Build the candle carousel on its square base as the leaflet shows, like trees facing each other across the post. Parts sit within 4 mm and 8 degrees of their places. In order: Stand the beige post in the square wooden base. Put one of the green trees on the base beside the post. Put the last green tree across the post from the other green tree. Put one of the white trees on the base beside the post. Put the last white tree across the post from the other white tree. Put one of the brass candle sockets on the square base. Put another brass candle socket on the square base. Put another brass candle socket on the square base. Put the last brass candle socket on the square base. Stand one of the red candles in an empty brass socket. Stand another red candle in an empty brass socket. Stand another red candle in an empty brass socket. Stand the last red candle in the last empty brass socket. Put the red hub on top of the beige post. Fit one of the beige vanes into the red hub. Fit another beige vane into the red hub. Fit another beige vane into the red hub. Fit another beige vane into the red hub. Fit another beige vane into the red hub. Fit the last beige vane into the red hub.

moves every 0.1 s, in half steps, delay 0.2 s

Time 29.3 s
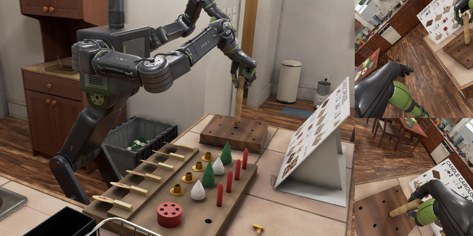C521 R560585553499600500598501518014t515530624i523560625m506558625r490543556l478542551e485562497 L549557643500600500409500542096t515512623i521394624m504394625r487393622l472396602e511553712

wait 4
R496498496
Rt500519494i499492497m499487493
hold
hold
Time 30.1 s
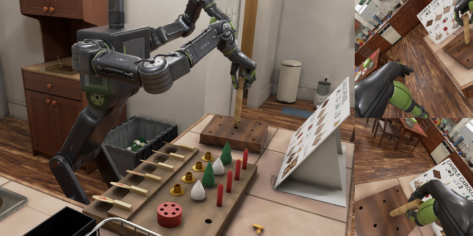C521 R560585553499600500598501518014t515530624i523560625m506558625r490543556l478542551e485563497 L549557643500600500409500542096t515512623i521394624m504394625r487393622l472396602e511553712

R498498500
R498500502
hold
R496502498
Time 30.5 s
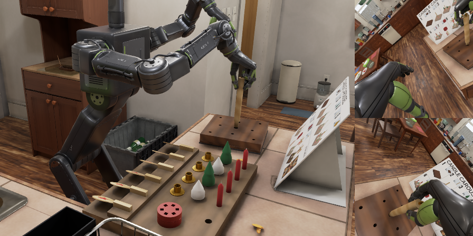C521 R560586553499600500598501518014t515530624i524560625m506558625r490543556l478542551e485563497 L549557643500600500409500542096t515512623i521394624m504394625r487393622l472396602e511553712

R498502496
R498504496
R498508498
R496510500
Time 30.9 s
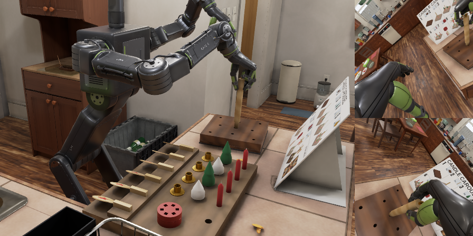C521 R560586552499600500598501518014t515530624i524560625m506558625r490543556l478542551e485564497 L549557643500600500409500542096t515512623i521394624m504394625r487393622l472396602e511553712

R496514500
R496516498
R498516498
R498514500
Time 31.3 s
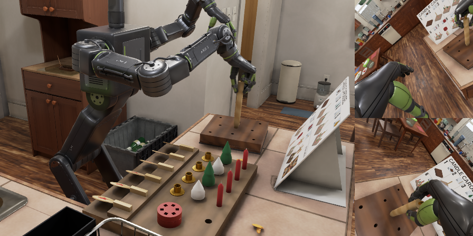C521 R560590553499600500598501518014t515530624i524560625m506558625r490543556l478542551e484565497 L549557643500600500409500542096t515512623i521394624m504394625r487393622l472396602e511553712

R496508500
R496502500
hold
hold
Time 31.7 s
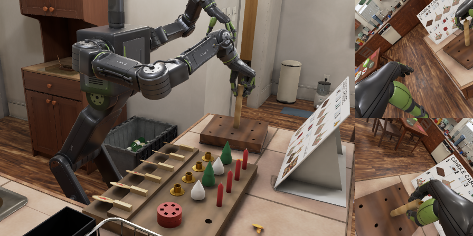C521 R560592553499600500598501518014t515530624i524560625m506558625r490543556l478542551e484567497 L549557643500600500409500542096t515512623i521394624m504394625r487393622l472396602e511553712

hold
hold
R498500498
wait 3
Rt500510498i499496499m499493497
R496502498t500501500i500500501m500499500
Rt500498500i500502500m500502500
Rt500496500i500504500m500505500
Rt500491499i500511499m500514500r500499502l500499501
Rt500480500i500522500m500525500r500498506l501497503
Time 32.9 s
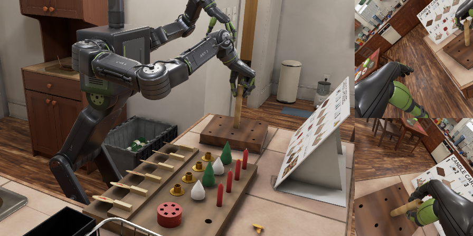C521 R560593553499600500598501518017t515528625i524561626m506558625r490543556l478542551e484568496 L549557643500600500409500542096t515512623i521394624m504394625r487393622l472396602e511553712

Rt500484500i500520500r500499504l501498505
Ri500512500
Rr500499505
Rr500499505l500500502
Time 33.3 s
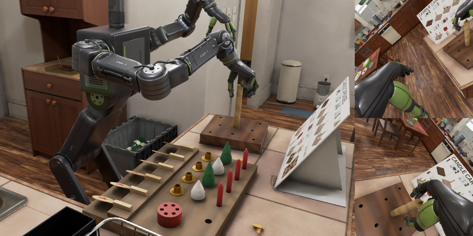C521 R560593553499600500598501518055t515511625i524581626m506581625r490541560l478539554e484568496 L549557643500600500409500542096t515512623i521394624m504394625r487393622l472396602e511553712

Rr500499504
Rr500500502l500500502
R498488500
R498472500l501500502e504482504
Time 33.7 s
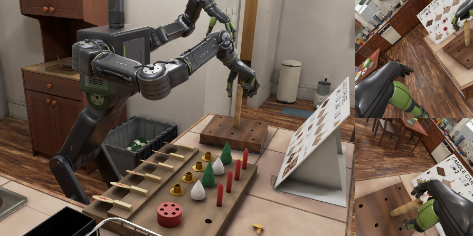C521 R560593553499600500598501518062t515508624i524585626m506585625r490540565l478539557e484568496 L549557643500600500409500542096t515512623i521394624m504394625r487393622l472396602e511553712

R496456500e504472504
R496444500e506466506
R496442496
R495450492
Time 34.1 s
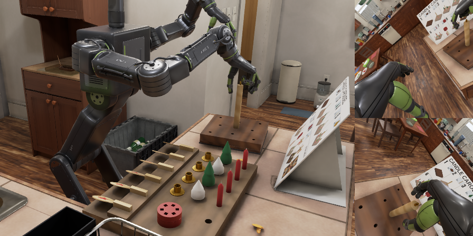C521 R560588553499600500598501518062t515508624i524585626m506585625r490540566l479539559e485564497 L549557643500600500409500542096t515512623i521394624m504394625r487393622l472396602e511553713

R490464479
R483482461
R478498439
R472512422
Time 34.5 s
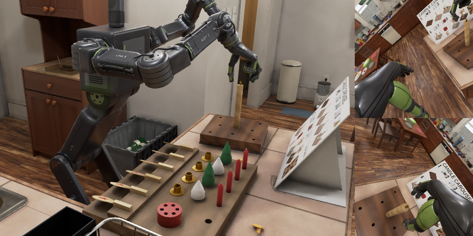C521 R560578551499600500598501518062t515508624i524585626m506585625r490540566l479539559e485559497 L549557643500600500409500542096t515512623i521394624m504394625r487393622l472396602e511553713

R470520410
R467524406500500498500
R465530406e439522454
R465532408e437518458
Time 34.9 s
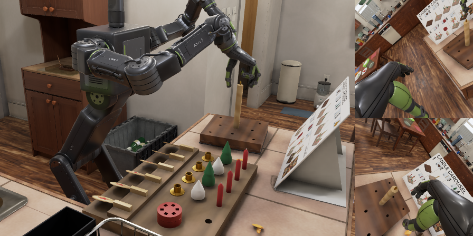C521 R555580535499600500598501518062t515508624i524585626m506585625r490540566l479539559e476562487 L549557642500600500409500542096t515512623i521394624m504394625r487393622l472396602e511553713

R467534408
R469536408
R470538410
R470542412
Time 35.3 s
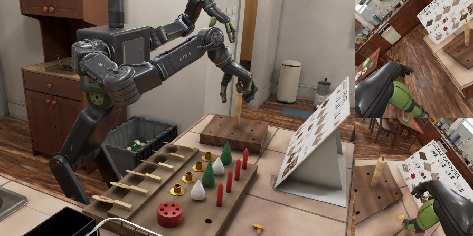C521 R549587514500600500598500518062t515508624i524585626m506585625r490540566l479539559e462567478 L549557643500600500409500542096t515512623i521394624m504394625r487393622l472396602e511553713

R472548418
R473552430
R480550447498502500500
R488542471
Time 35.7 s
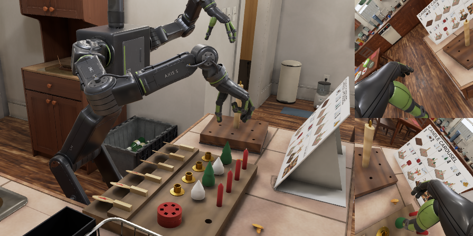C521 R544597495500600501598500518062t515508624i524585625m506585625r490540566l479539559e450572473 L549557643500600500409500542096t515512623i521394624m504394625r487393622l472396602e511553713

R493528488
hold
R498500500
hold
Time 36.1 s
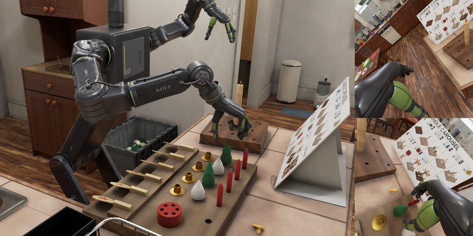C521 R541606487500600500598500518062t515508624i524585626m506585625r490540566l479539559e445576472 L549557642500600500409500542096t515512623i521394624m504394625r487393622l472396602e511553713

hold
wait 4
R498518502t500505500i500495500m500495500
R498542504
R498562504i500495500m500495500e494520502
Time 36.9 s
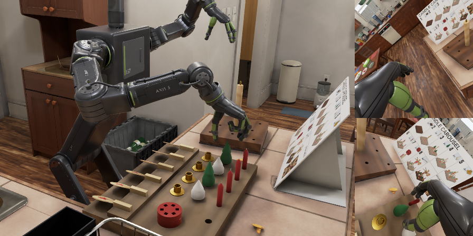C521 R541607487500600500598500517061t515508624i524585626m506585625r490540566l479539559e445576472 L549557642500600500409500542096t515512623i521394624m504394625r487393622l472396602e511553713

R498570502t500504500i500495500m500495500e492520503
R498558498t500504500i500495500m500495500
R498540498t500504500i500495500m500495500
R498520500t500504500i500495500m500495500
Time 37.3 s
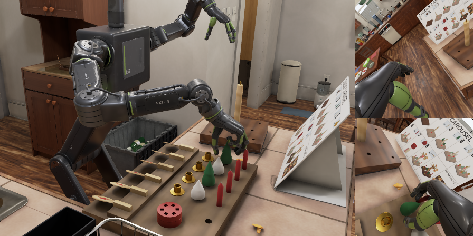C521 R541621488499600500598501518048t515514625i524578626m506577625r490540566l479539559e444580472 L549557643500600500409500542096t515512623i521394624m504394625r487393622l472396602e511553713

Rt500504500i500495500m500495500
Rt500504500i500494500m500495500
Rt500505500i500494500m500495500
Rt500505500i500494500m500495500
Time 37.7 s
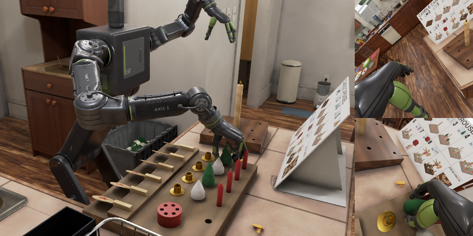C521 R541625488500600500598500517037t515519625i524571626m506571625r490540566l479539559e443582473 L549557642500600500409500542096t515512623i521394624m504394625r487393622l472396602e511553713

Rt500501500i500497500m500495500
Rt500504499m500499499
Rt501512497i499494498m500496498r500500498l500500499
R496500500t502520495i499491497m500493497r500500497l500500497
